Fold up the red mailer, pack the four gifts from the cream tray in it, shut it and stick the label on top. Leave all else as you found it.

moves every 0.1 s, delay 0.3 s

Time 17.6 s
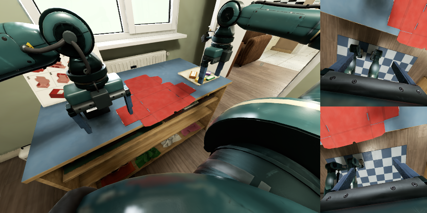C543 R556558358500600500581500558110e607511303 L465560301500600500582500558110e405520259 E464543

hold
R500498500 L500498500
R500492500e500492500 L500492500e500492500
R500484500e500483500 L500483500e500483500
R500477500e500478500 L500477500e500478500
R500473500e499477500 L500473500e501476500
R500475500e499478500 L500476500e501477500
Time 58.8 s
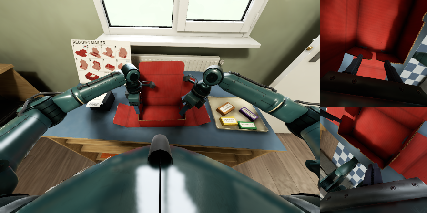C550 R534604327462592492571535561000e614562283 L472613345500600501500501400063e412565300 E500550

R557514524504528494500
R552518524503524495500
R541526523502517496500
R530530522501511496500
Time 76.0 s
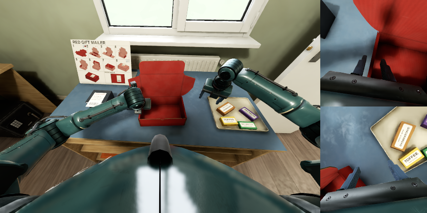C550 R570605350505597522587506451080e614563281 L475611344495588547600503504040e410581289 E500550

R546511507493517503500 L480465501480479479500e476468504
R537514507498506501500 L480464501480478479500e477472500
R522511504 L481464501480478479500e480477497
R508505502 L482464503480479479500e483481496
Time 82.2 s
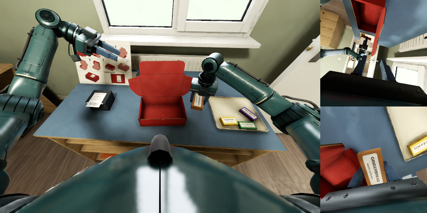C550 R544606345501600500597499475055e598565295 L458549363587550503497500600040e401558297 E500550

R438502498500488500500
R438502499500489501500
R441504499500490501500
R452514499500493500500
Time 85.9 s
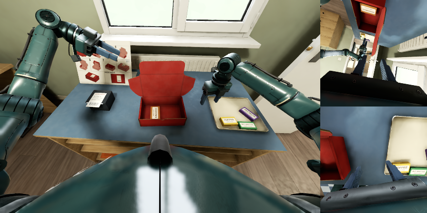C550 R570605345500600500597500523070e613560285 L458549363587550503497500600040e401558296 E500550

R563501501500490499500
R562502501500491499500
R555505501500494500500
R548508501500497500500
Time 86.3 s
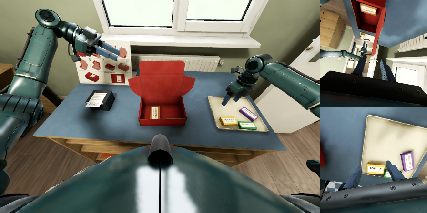C550 R601606345499600500592501539070e624554273 L458549363587550503497500600040e401558297 E500550

R543511501
R536511501
R521507500
R508503501
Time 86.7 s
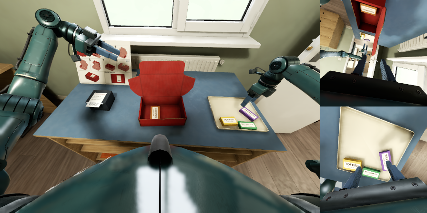C550 R622608345499600499589501546070e625553271 L458549363587550503497500600040e401558297 E500550

R502501501
R501500500
hold
hold
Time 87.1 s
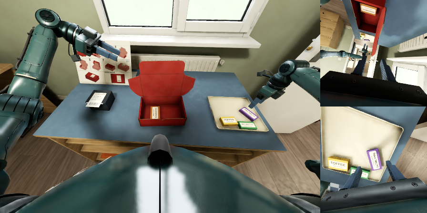C550 R633611345500600500589500546070e625553271 L458549363587550503497500600040e401558296 E500550

hold
R503519497
R506538494e499508497
R504542495
R501536498
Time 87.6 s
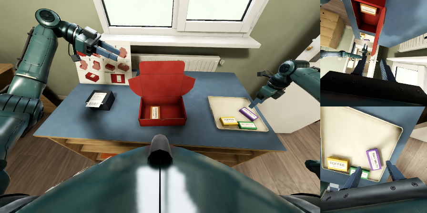C550 R634614345500600500589500546070e625554271 L458549363587550503497500600040e401558297 E500550

R500525500
R500513501
R500505501
hold
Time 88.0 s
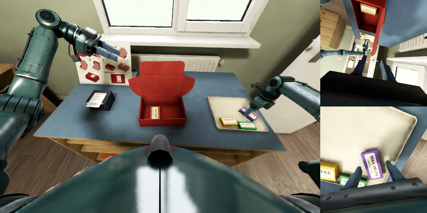C550 R635629343500600500589500546070e624558271 L458549363587550503497500600040e401558296 E500550

R500500500
R500500500500500500468
hold
hold
hold
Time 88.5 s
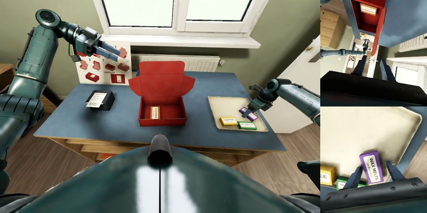C550 R635631344500600500589500546070e623559272 L458549363587550503497500600040e401558296 E500550

hold
hold
R500496500
R500480500
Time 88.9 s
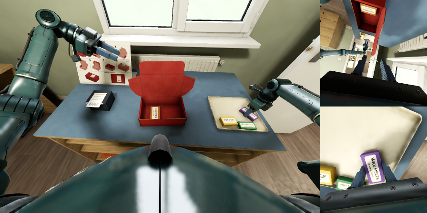C550 R635631344500600500589500546044e623559272 L458549363587550503497500600040e401558296 E500550

R500466500500500500490
R500474499
R500490499
hold
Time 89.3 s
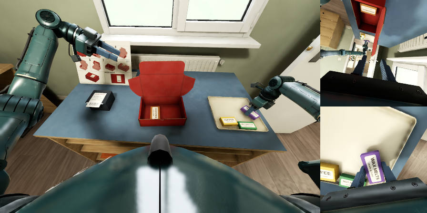C550 R635623344500600500589500546044e624557270 L458549363587550503497500600040e401558296 E500550

hold
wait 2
R491476500
R478455500
R461463500500503500500
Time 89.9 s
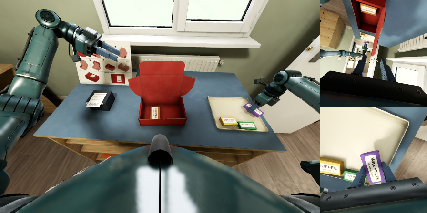C550 R635621344500600500589500546044e625556270 L458549363587550503497500600040e401558296 E500550

R445485500500507500500
R438497500500509500500e496503507
R437498501500509500500e493504511
R437497501500508501500
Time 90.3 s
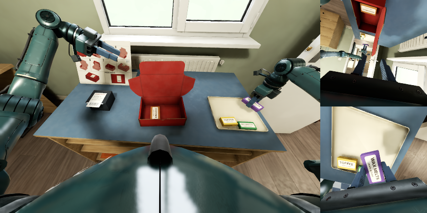C550 R619608344500600500591500541044e626553269 L458549363587550503497500600040e401558296 E500550

R437498500500508501500
R438498500500508500500
R438497500500508500500
R437497501500509500500
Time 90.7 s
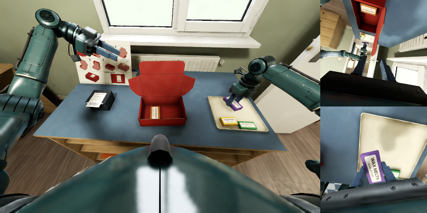C550 R594607344500600500595500531044e623555274 L458549363587550503497500600040e401558296 E500550

R437498501500509500500
R439499501500508501500e469507527
R439500500500507501500
R441501500500505501500
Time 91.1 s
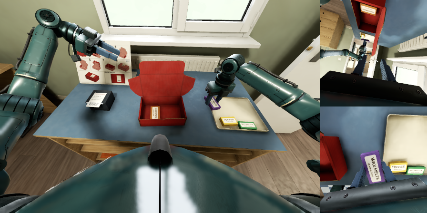C550 R567606344501600500598499518044e614560284 L458549363587550503497500600040e401558297 E500550

R441502500500504500500
R441503500500504500500
R443505501500504500500
R455515501500503501500
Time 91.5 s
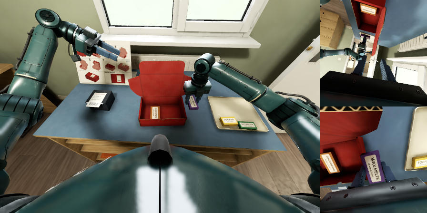C550 R540606345500600500600500509044e599563296 L458549363587550503497500600040e401558296 E500550

R470526500
R485533500
R495534500
R500534500e499510495
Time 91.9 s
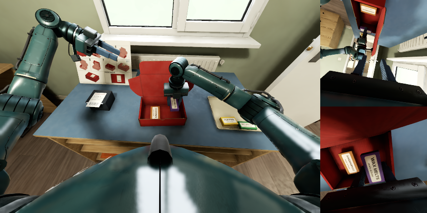C550 R517613345500600499600500503044e578568303 L458549363587550503497500600040e401558297 E500550

R501532500
R501524501
R500514500
R500506500
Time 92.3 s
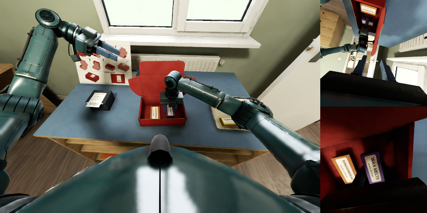C550 R516627345500600500600500504044e577573301 L458549363587550503497500600040e401558296 E500550

R500502500
hold
hold
R500500500500500500515
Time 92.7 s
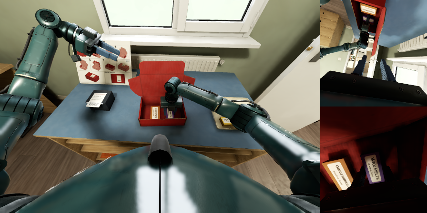C550 R516631345500600500600500504044e576574300 L458549363587550503497500600040e401558296 E500550

hold
hold
hold
R500486500
R500460500
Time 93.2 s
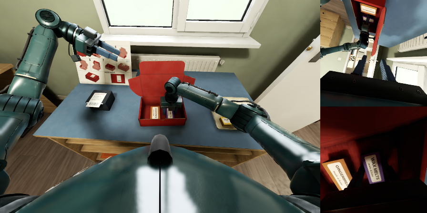C550 R516631345500600500600500504059e576574300 L458549363587550503497500600040e401558296 E500550

R509449498500498500508
R524456496500493499500
R541470494500487499500
R555481491500482500500e549486485
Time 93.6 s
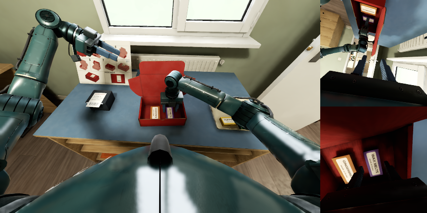C550 R516620345499600500600501504059e577572301 L458549363587550503497500600040e401558296 E500550

R563487490500479500500e554485478
R564488490499479500500
R560491490499475500500
R553497491499468499500
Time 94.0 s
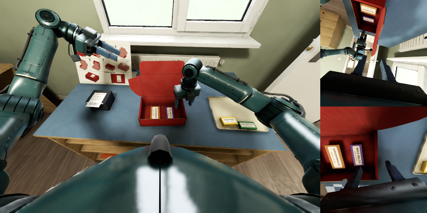C550 R539608341500600501596500529067e598563296 L458549363587550503497500600040e401558297 E500550

R547500492500463499500
R544501493500460499500
R544501493499460500500
R545502493499460500500
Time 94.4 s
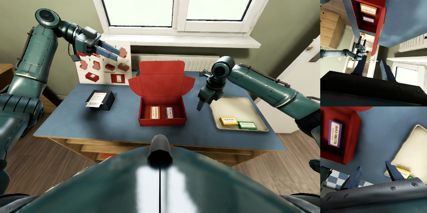C550 R560605338500600500578500563067e612559287 L458549363587550503497500600040e401558297 E500550

R544502493500461500500
R544503493500462499500
R541506494500472499500
R537513494500487500500
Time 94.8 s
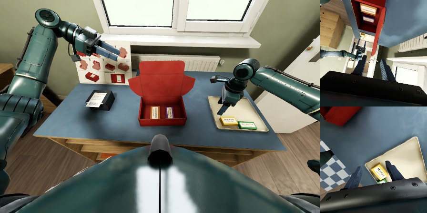C550 R582606334499600500521500598067e625553272 L458549363587550503497500600040e401558296 E500550

R529514495500496500500
R514507498
R504502500
R501501500
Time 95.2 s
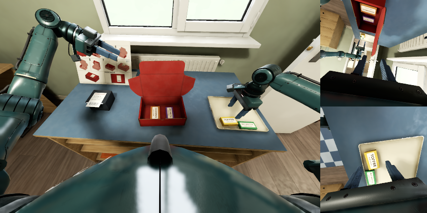C550 R597610331500600500496500600067e629551265 L458549363587550503497500600040e401558297 E500550

hold
hold
hold
R498515499500501500500
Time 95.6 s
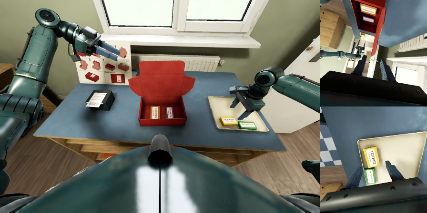C550 R599611331500600500495500600067e629550263 L458549363587550503497500600040e401558297 E500550

R497530498
R498536498500501500500e497507503
R499534500
R499525500
R500514500
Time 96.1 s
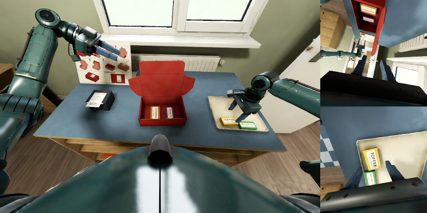C550 R599617331500600500496500600067e629552263 L458549363587550503497500600040e401558297 E500550

R501505500
hold
hold
R499500500500500500476
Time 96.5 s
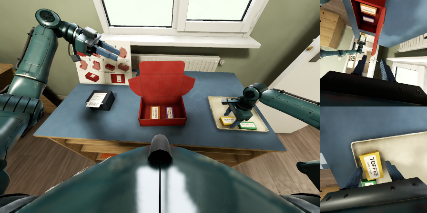C550 R599628330500600500497500600067e628555264 L458549363587550503497500600040e401558296 E500550

hold
hold
hold
hold
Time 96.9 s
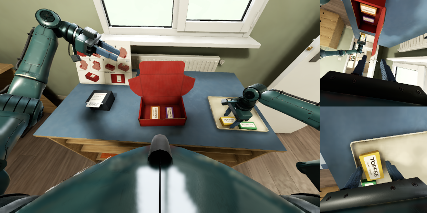C550 R598629330500600500497500600060e628555264 L458549363587550503497500600040e401558296 E500550

hold
R500496500
R500480500500500500490
R501466500
R501474500
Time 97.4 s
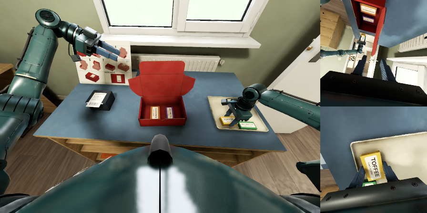C550 R598629330500600500497500600049e628555264 L458549363587550503497500600040e401558296 E500550

R500491500
R500499500
hold
hold
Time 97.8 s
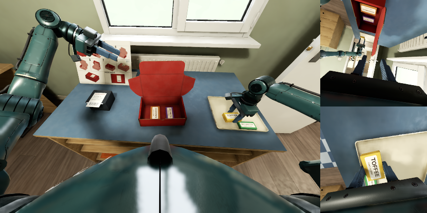C550 R599619330500600500497500600049e629552263 L458549363587550503497500600040e401558297 E500550

hold
R491479501
R479462503500503500500
R463469505500517500500
R450488506500533500500
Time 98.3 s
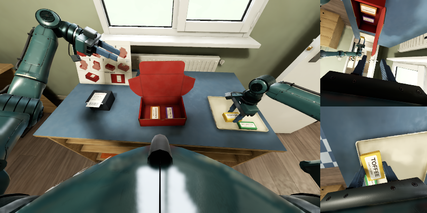C550 R598618330500600500497500600049e629551263 L458549363587550503497500600040e401558296 E500550

R445495507500540500500
R444496507500541500500
R443495507500542501500e472511534
R444496507500541501500
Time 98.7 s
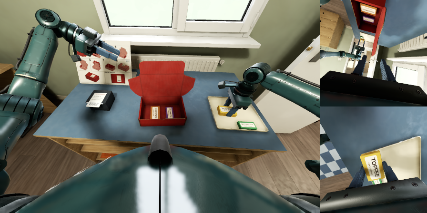C550 R583607332500600500522500598049e625553270 L458549363587550503497500600040e401558296 E500550

R443497507500535501500
R440498508500529501500
R438499508500524500500
R437500508501520500500
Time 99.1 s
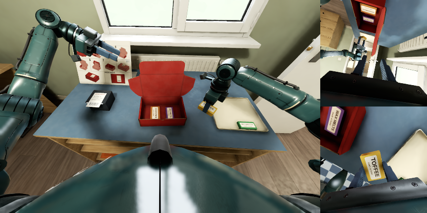C550 R556606336500600499579500562049e609560289 L458549363587550503497500600040e401558296 E500550

R437500508501519500500
R438500508500519501500
R437500508500518501500e445499518
R438502507500517501500e445497514
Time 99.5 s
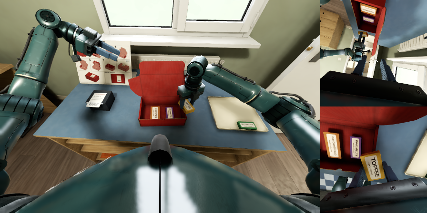C550 R528605340500600500595500531049e587564301 L458549363587550503497500600040e401558296 E500550

R449512506501511500500
R463525505
R481535503500501501500
R495538502
